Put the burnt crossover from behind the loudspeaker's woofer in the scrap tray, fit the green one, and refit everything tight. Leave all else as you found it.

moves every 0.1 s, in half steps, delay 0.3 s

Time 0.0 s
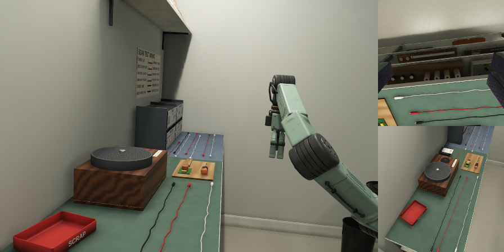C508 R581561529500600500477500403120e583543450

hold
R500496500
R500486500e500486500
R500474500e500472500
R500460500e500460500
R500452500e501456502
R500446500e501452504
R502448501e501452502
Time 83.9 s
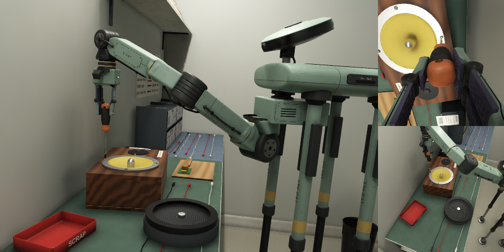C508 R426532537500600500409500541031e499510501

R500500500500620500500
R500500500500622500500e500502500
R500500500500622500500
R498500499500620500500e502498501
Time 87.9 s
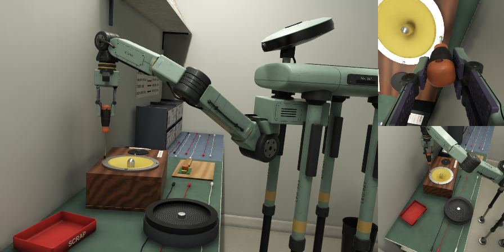C508 R426534537499600500409499459031e503505501

hold
R500496500
R500488500501510498500
R502488501500550500500
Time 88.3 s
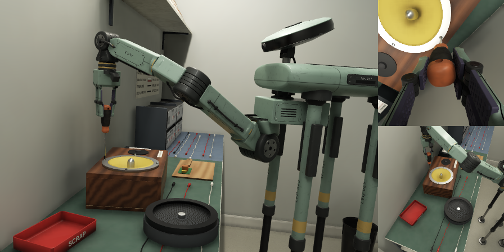C508 R426534537500600500421500439031e502505501

R502494501500592500500
R500500500500616500500
R500500500500620500500
R501500498500620500500
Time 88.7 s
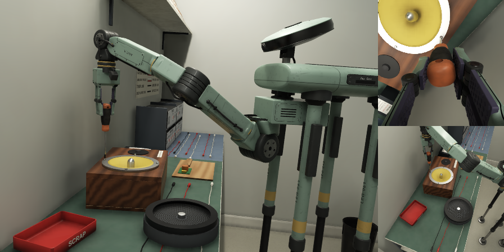C508 R426532537500600500413500450031e502505502

R501498498500622500500
R500500500500622500500
R500500500500622500500
R500500500500622500500
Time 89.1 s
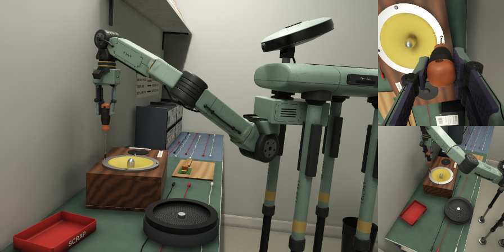C508 R426532537500600500404500530031e500508501

R500500500500622500500
R500500500500620500500e498506499
R499500502500620500500
R498498501500620500500e502500501
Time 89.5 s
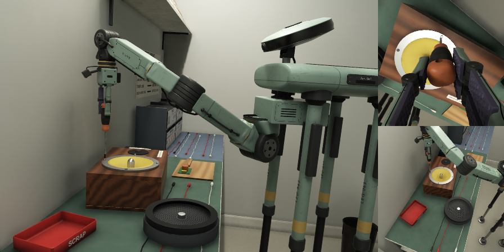C508 R426532537500600500471500596031e498512501

R498500499500620500500
R500500500500620500500e502498499
R500500500500622500500
R500500500500622500500e500498500
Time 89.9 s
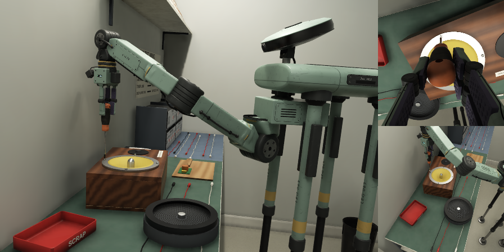C508 R426532537500600500544500590031e498512501

R499500502500622500500
R500500500500622500500e500498500
R500500500501620498500e504496501
R500500500501620498500
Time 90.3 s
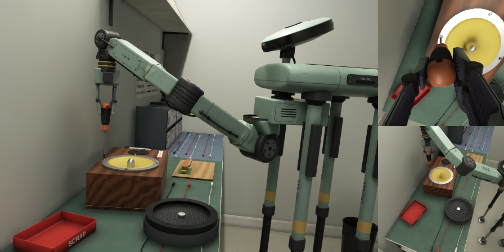C508 R426532537500600500599500515031e498512500

R499500502500612500500e500500500
R499506502500576500500
R500510500500522500500
R500510500500458500500
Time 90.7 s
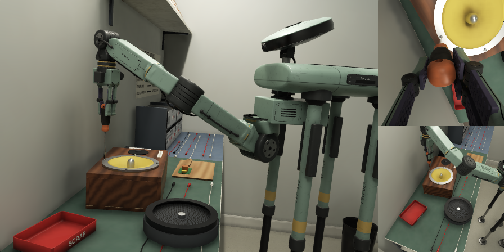C508 R426532537500600500577500436031e497512501

R500504500500410500500
R500502500499384502500
R501502498500376500500
R499502498500378500500
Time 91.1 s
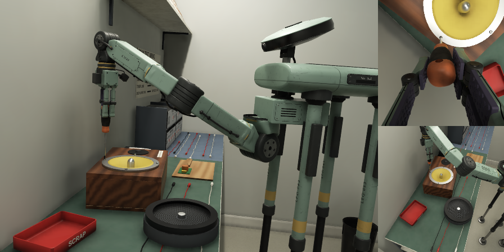C508 R426534537500600500575500434031e498512500

R499502498500378500500
R500502500500380500500
R500502500499378502500
R500502500498378499500
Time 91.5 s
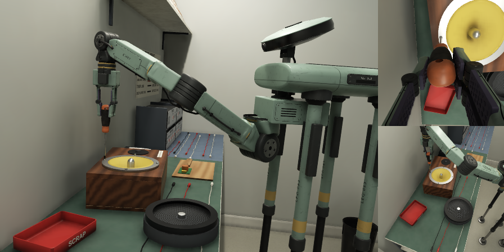C508 R426534537500600500599500513031e500509500

R498502499498378499500
R500502500498380499500e507490504
R501502498498378499500e506498500
R501502498498378499500e502500501
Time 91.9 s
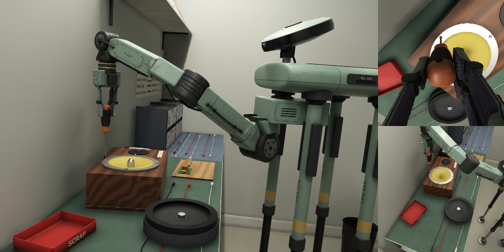C508 R426534537500600501563500578031e501506501

R501502498498376499500e500502500
R502502501498378499500
R500502500498378499500e500500500
R500502500499380498500e498504501
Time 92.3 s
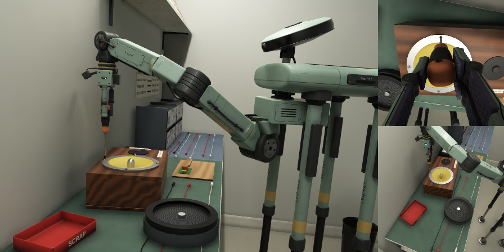C508 R426534537500600501473499596031e502505501

R500502500499380498500e498504501
R502502501498380499500e500502500
R502504501498380499500
R500502500501378498500e498502501
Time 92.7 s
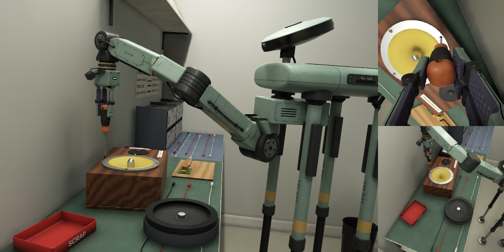C508 R426534537500600500414500551031e502505501

R500502500501388498500
R500502500501424498500e496506501
hold
hold
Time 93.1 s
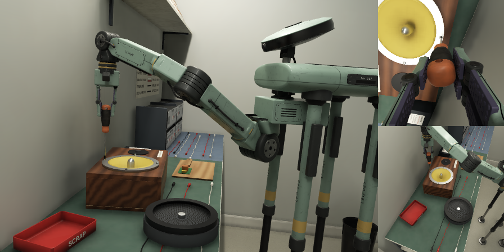C508 R426534537500600500409500459031e503504501

hold
R500496500
R500488500501508498500
R502488501501548498500
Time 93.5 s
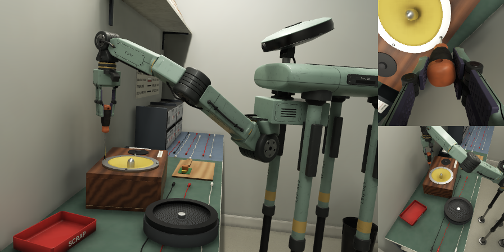C508 R426534537500600500420500439031e502505501

R502494501500592500500
R500500500499616502500
R498500499500622500500
R500500500500622500500
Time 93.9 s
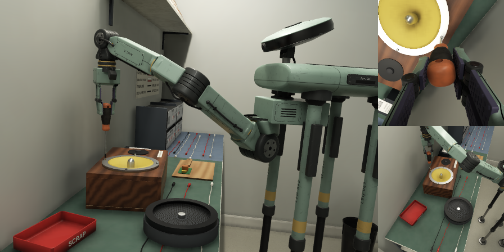C508 R426532537501600500409501458031e502505502

R500500500500620500500
R501498498500622500500
R501500498500622500500
R498500499500624500500
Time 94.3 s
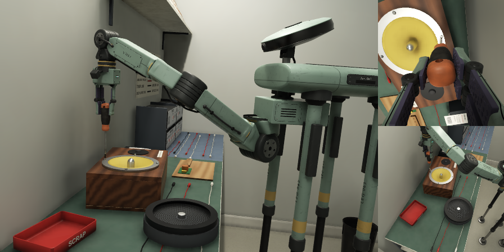C508 R426532537500600500413500549031e499509501

R500500500500624500500
R500500500500620500500e498504499
R500500500500622500500
R498500499500624500500e502498501
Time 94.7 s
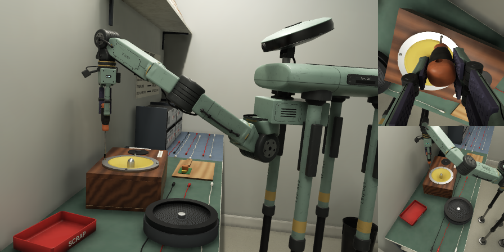C508 R426532537500600500481500598031e498512501

R498500501500622500500
R499498502500620500500e502498501
R499498502500620500500
R500500500500620500500e502498499
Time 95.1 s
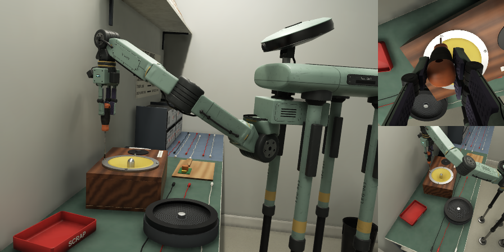C508 R426532537500600500562500578031e498512501

R500500500500620500500
R500500500500620500500e502498501
R499500502500620500500
R499500502500622500500e500498500
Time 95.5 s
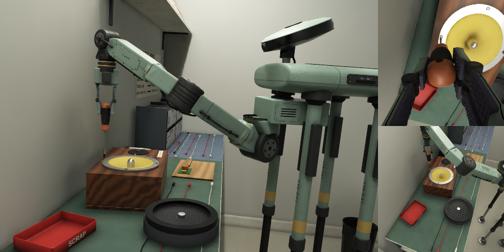C508 R426532537500600500600500504031e498512501

R501500502500612500500
R502506501500574500500
R501512498501522498500e501504496
R499510498501456498500e507494498
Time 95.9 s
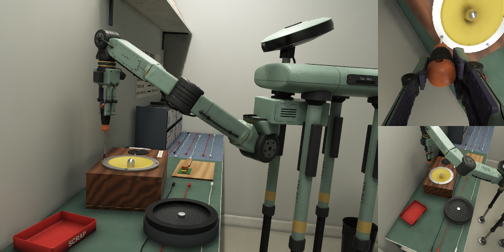C508 R426532537499600500570500429031e498512501

R498504499500408500500
R500502500499382502500
R498502499500378500500
R498502499500378500500
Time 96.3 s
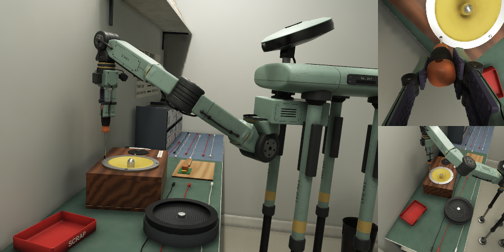C508 R426534537500600500576500436031e498512500

R498502499500376500500
R500502500499376502500
R501502498499376502500
R501502498498376499500
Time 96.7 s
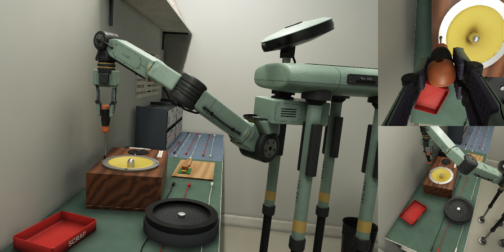C508 R426534537500600500596500526031e500508501

R499502498498376499500
R500502500498376499500e504494501
R500502500498376499500e502500501
R501502498498376499500e500502500
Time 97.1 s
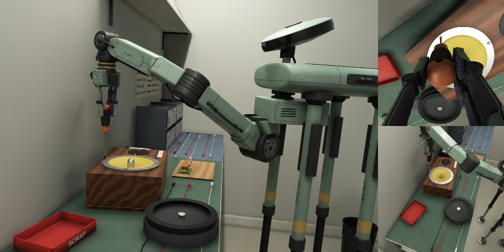C508 R426534537500600501551499586031e502506501

R501502498498376499500e500502500
R502502501498376499500e501502498
R502502501498382499500
R500502500498422499500e499500502
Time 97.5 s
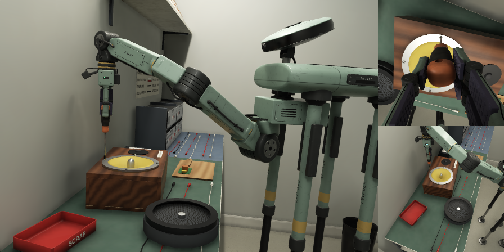C508 R426534537500600501458499591031e502505501

hold
hold
hold
R501496498
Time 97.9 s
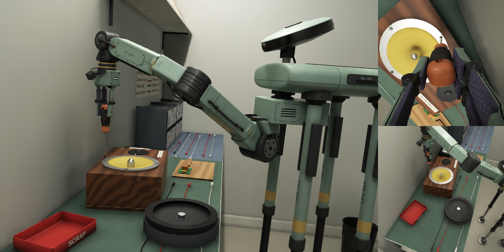C508 R426533537500600500416500554031e502505501

R501488498
R501482498
R502482501500508500500
R512490495500546500500e499508489
R520494487500590500500
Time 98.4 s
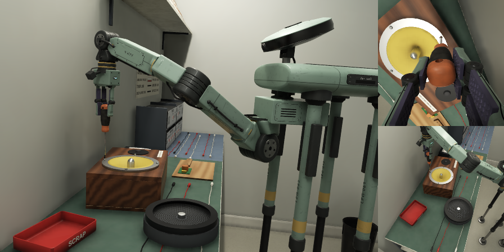C508 R426532537500600500416500554031e502504502

R526498482500616500500
R528496481501622498500
R528498483501624498500
R528496483500624500500
